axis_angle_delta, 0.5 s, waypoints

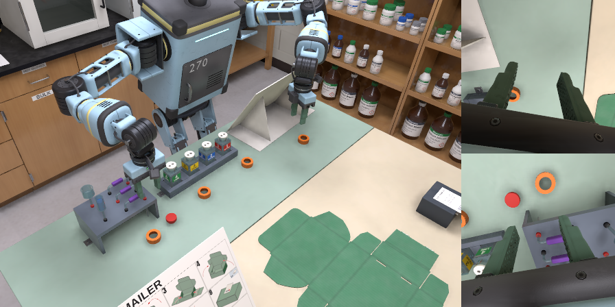R 427 -539 205, 0 0 -100, -2 -100 0, 50. L 503 90 205, 0 0 -100, 94 -33 0, 50. Base. Camera 1162 -939 1044, -53 54 -65, 70 71 2

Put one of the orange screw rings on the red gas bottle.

right position: -0.1 0.0 0.0
left position: -0.1 0.0 0.0
base: 4.1 5.0 -0.1
